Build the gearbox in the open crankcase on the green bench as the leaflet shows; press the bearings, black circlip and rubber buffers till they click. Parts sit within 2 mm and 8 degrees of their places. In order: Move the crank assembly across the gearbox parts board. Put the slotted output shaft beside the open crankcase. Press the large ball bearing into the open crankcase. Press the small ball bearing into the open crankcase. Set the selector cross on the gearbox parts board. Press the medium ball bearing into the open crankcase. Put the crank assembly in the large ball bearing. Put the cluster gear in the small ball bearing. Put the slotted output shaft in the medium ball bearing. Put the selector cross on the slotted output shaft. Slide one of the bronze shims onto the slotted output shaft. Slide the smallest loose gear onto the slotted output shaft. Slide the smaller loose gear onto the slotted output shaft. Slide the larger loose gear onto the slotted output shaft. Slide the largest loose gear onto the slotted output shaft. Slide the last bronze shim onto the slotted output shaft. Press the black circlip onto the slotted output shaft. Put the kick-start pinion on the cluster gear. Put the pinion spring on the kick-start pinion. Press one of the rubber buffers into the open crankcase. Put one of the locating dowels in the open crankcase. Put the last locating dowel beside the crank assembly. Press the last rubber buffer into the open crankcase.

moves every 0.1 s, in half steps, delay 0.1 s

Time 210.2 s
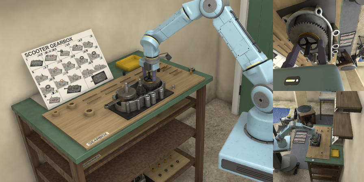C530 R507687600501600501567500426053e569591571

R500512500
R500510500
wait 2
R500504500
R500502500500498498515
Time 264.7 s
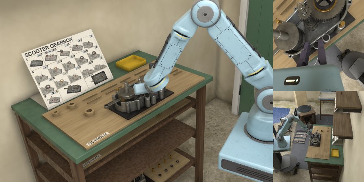C530 R500687577485567573598498522022e553585534

R484500495
R488500495
R494500497
hold
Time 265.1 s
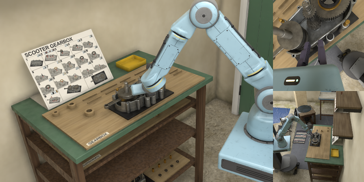C530 R497687576485567573598498522022e552586534

hold
R500500500500500500477
hold
hold
hold
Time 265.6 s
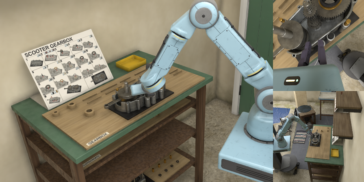C530 R497687576485567573598498522016e552586534

hold
hold
hold
hold
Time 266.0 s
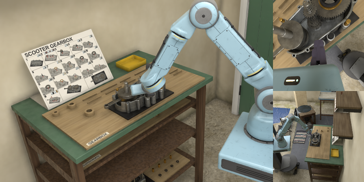C530 R497687576485567573598498522000e552586534

hold
R500506500
R500510500
R500512500
R500512500
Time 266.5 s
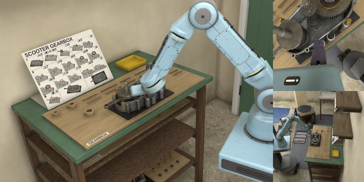C530 R497688576485567573598498522000e551586534

R500514500
R500518500
R500500500
hold
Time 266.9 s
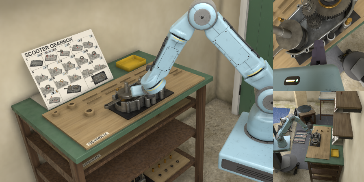C530 R497688576485566574598499522000e550587534

hold
hold
hold
hold
R500484500
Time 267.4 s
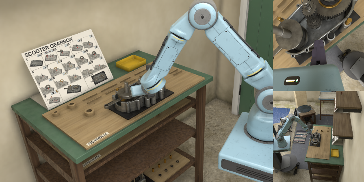C530 R497688576485567573598498522000e551587534

R500462500500500500539
R500436500
R500420500
R500408500
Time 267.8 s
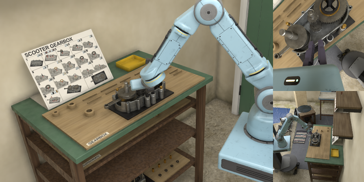C530 R497680576485567573598498522011e556583533

R502408502
R500418502500500500500
R500432500
R500452500
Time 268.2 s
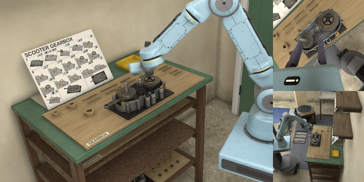C530 R497661576485567573598498522045e567575530

R500468500
R500484500
hold
hold
